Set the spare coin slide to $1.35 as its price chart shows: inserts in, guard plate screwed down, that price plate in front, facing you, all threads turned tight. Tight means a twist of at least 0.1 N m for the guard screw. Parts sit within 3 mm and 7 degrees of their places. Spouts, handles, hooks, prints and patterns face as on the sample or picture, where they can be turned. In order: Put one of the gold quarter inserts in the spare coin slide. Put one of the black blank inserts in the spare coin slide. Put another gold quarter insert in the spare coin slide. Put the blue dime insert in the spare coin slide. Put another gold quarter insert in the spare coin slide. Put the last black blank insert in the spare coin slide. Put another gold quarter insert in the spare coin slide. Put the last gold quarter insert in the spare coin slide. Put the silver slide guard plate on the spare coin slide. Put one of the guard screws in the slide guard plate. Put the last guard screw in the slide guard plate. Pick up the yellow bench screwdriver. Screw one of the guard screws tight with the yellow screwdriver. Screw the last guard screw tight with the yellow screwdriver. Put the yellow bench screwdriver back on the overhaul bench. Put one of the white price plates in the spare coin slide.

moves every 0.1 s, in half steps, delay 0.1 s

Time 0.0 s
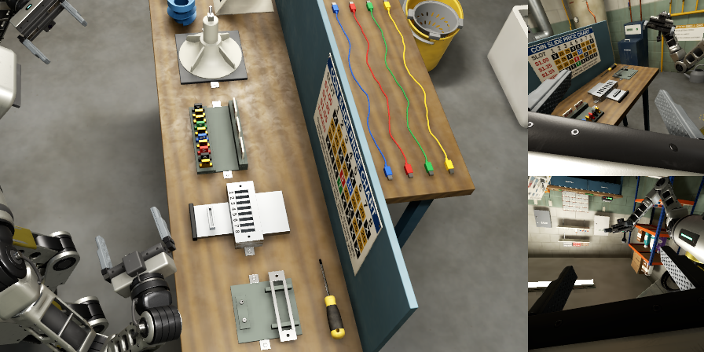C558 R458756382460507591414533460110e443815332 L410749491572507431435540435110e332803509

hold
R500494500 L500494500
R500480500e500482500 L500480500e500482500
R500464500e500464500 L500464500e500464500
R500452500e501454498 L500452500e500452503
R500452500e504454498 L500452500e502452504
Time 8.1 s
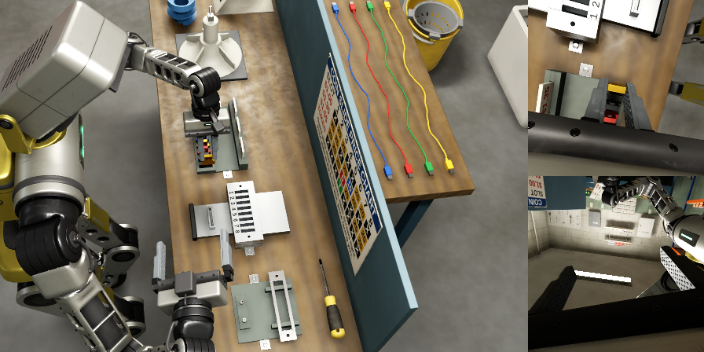C558 R491741368492507599406533490110e461799325 L493814459505593465402499482022e437787521

L555500408508500506500e587502413
L556500407508500503500e579496409
L556500407508500503500e572486409
L556498409508500503500e565476408
L555500411508498503500
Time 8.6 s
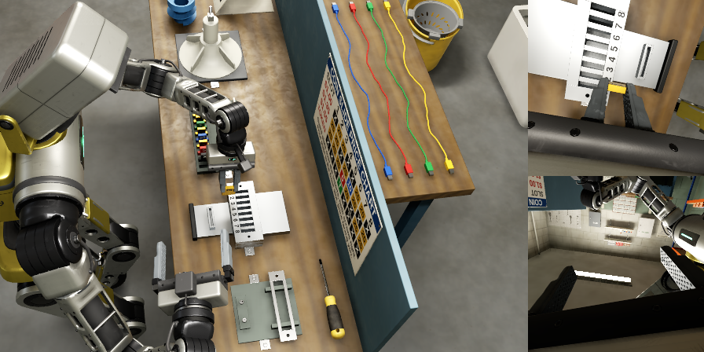C558 R491741368492507599406533490110e461799325 L508813435500596472402495482022e460786498

L551502413508498503500
L538512433
L523518455
L510516480500500500500
hold
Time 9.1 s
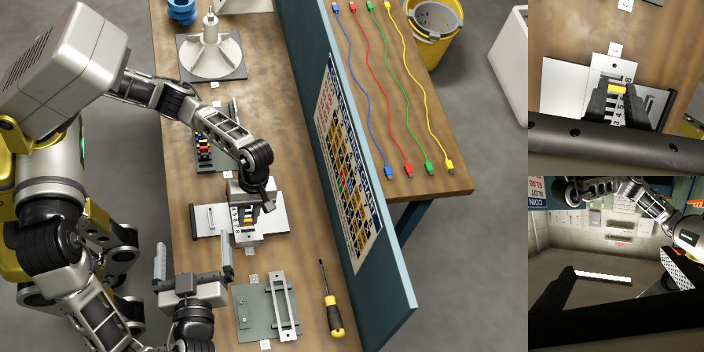C558 R491741368492507599406533490110e461799325 L519815415497597477402493481022e471779477

hold
hold
L500504500
L503508500
L503510500502500501500
L501508498
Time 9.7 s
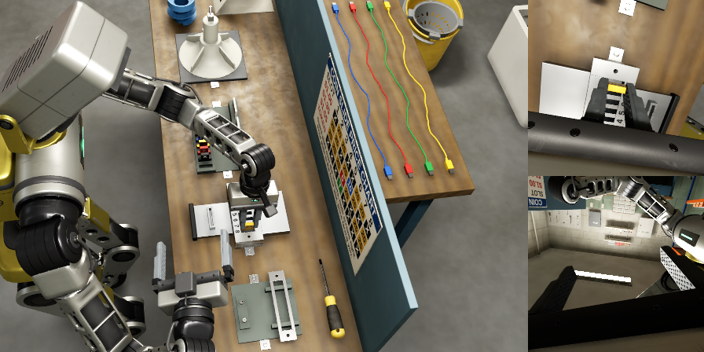C558 R491741368492507599406533490110e461799325 L520817415497597477402493481022e471779476

L502506497
L505504497500500497500
L504506498497500495500
L502506501492502491500
L499510504483502486500
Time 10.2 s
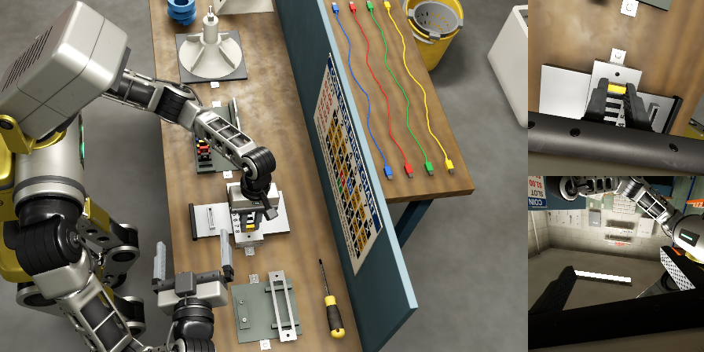C558 R491741368492507599406533490110e461799325 L520819414498597477402493481022e471780476

L498510506476500486500
L498516506482500491500
L500518503
L500514500
hold
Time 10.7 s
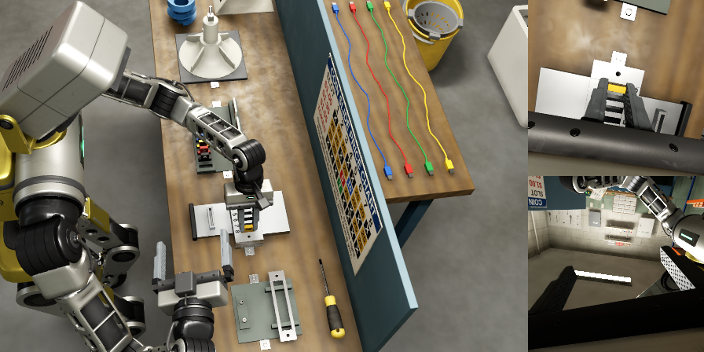C558 R491741368492507599406533490110e461799325 L520822415506593464402499482022e465786483

hold
L499502502500500500513
hold
hold
hold
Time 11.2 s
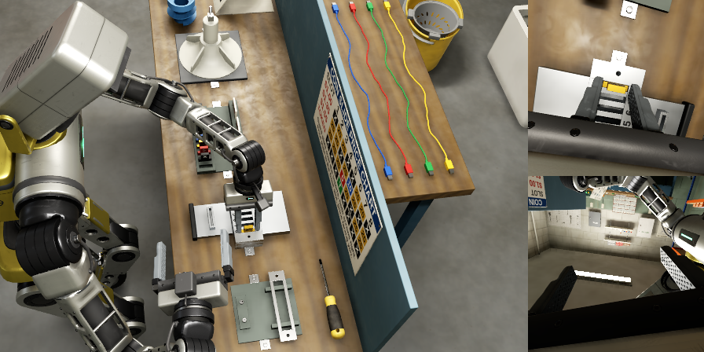C558 R491741368492507599406533490110e461799325 L519823415506593464402499482035e465786484

L499486504e500500500
L494460513e503494510
L483454535e495496532
L466470565e476508560
L453492582
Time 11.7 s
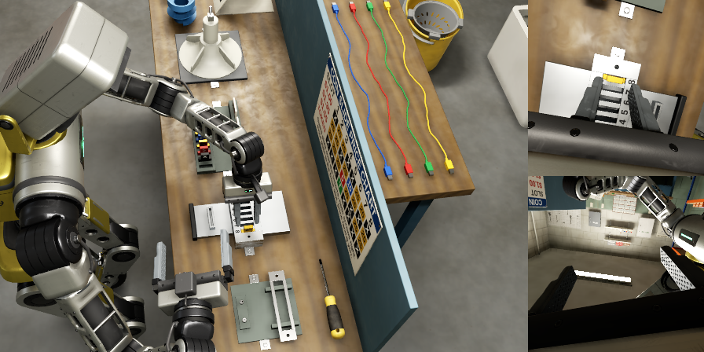C558 R491741368492507599406533490110e461799325 L518816419506593464402500482035e465786486

L449500590
L448500589
L448500589
L449502587
L451502588e431498568
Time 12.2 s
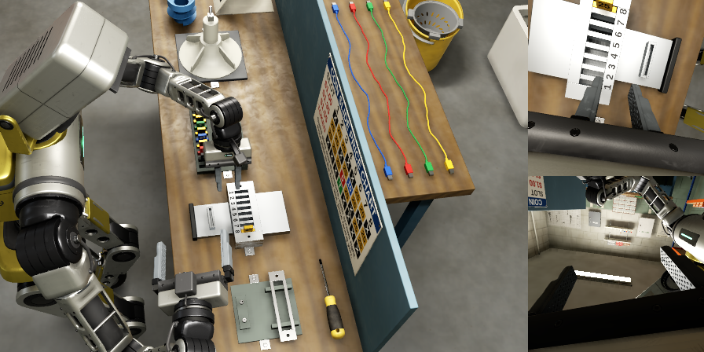C558 R491741368492507599406533490110e461799325 L505815442506593464402500482035e451789508

L451500588500500500500e426494564
L449500587
L455516579
L466540562
L480552538
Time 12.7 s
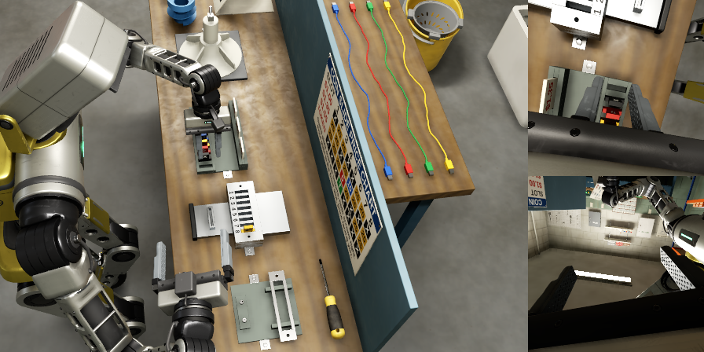C558 R491741368492507599406533490110e461799325 L492816465507593464402500482035e432786525

L492550517
L499536504
L501518498
hold
hold
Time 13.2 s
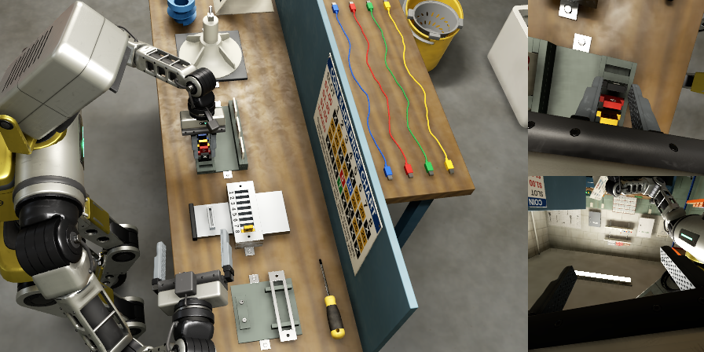C558 R491741368492507599406533490110e461799325 L489827470506593464402500482035e425787527

hold
L500498500500500500466
hold
hold
hold
L500482500
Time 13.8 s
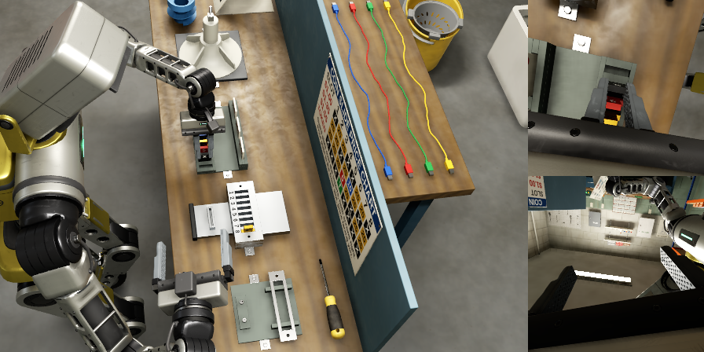C558 R491741368492507599406533490110e461799325 L489827470506593464402500482021e425787527

L502450501
L510434485502500501500
L525440459503500502500
L540462433505500504500
L551484416506500505500
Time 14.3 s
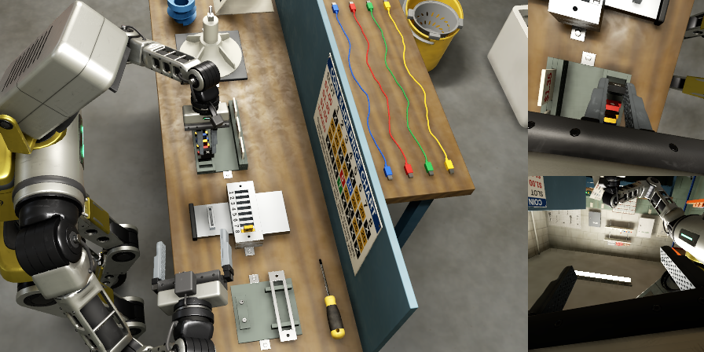C558 R491741368492507599406533490110e461799325 L493814464505594465402499482021e432785525

L556498407508500506500
L557502405509500505500e588506411
L556502407508500503500e577498408
L556502407508500503500
L556500407508498503500
